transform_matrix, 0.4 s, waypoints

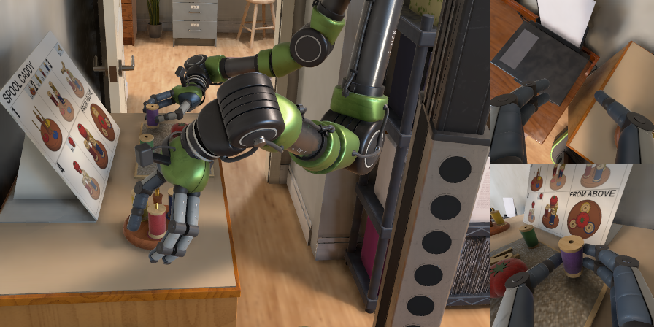R 591 -89 1035, 56 79 -23, 82 -57 2, 26, tips 0 -21 144, 12 22 146, -12 21 147. L 387 582 1158, 35 35 -87, 71 -71 0, 67, tips 0 43 145, 12 -42 146, -12 -42 146. Base. Camera 173 1203 1629, 12 -87 -47, -99 -16 5
right matrix: 0.122 0.818 0.562 0.591 0.200 -0.575 0.793 -0.089 0.972 0.016 -0.234 1.035; gripper: 0.026; thumb: 0.000 -0.021 0.144; index: 0.012 0.022 0.146; middle: -0.012 0.021 0.147
left matrix: 0.613 0.706 0.355 0.387 0.613 -0.708 0.352 0.582 0.499 0.002 -0.866 1.158; gripper: 0.067; thumb: 0.000 0.043 0.145; index: 0.012 -0.042 0.146; middle: -0.012 -0.042 0.146
base: 0.000 0.000 0.000

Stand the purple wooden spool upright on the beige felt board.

right matrix: 0.125 0.818 0.561 0.592 0.227 -0.574 0.787 -0.089 0.966 0.029 -0.257 1.023; gripper: 0.012; thumb: 0.000 -0.008 0.140; index: 0.012 0.011 0.143; middle: -0.012 0.009 0.143
left matrix: 0.613 0.706 0.354 0.387 0.613 -0.708 0.351 0.582 0.498 0.002 -0.867 1.158; gripper: 0.068; index: 0.012 -0.041 0.146; middle: -0.012 -0.041 0.146
